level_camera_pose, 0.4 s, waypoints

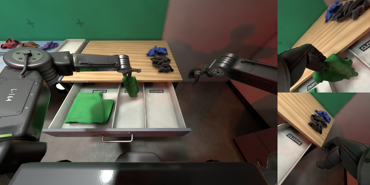R 317 395 400, 0 100 0, 1 0 100, 38, tips 12 14 104, 17 65 105, 3 65 105, -10 65 102, -23 67 92. L -63 442 474, 0 100 0, 1 0 -100, 3, tips 12 -28 105, 18 -43 106, 6 -44 106, -11 -39 102, -24 -40 92. Base. Head 0 52. Camera 666, 0 79 61, 100 0 0
R579599350500600500501500600038t500500500i500500500m500500500r500500500l500500500 L484610369500600500501500400003t500500500i500500500m500500500r500500500l500500500 B500500500 E500500

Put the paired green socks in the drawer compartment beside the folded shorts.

Rm500501500 L484613368500600500501500400000t507457474i497525486m498512494r502505497
